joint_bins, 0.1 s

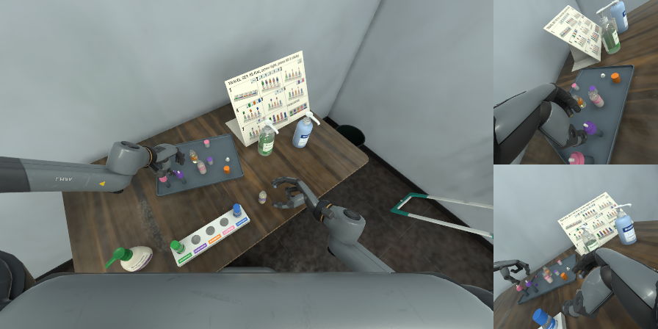R joints -24 44 -31 109 -40 15 133, 388 -98 138, 8 91 -40, 100 -9 0, 55, tips 16 11 123, 27 82 125, 6 82 124, -13 40 67. L joints 69 82 -118 112 -2 -18 99, 504 263 121, 0 0 -100, -94 35 0, 36, tips 17 -21 123, 26 -73 125, 6 -73 124, -13 -40 66. Torso joints 736. Base. Head 0 57. Camera 120 0 727, 55 0 -84, 0 -100 0

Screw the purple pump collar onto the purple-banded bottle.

128 128 128 128 128 128 128 146 128 128 128 128 128 128 128 128 128 128 128 128 121 125 133 124 123 127 131 94 128 128 128 128 128 128 128 128 128 128 128 128 128 128 128 128 128 128
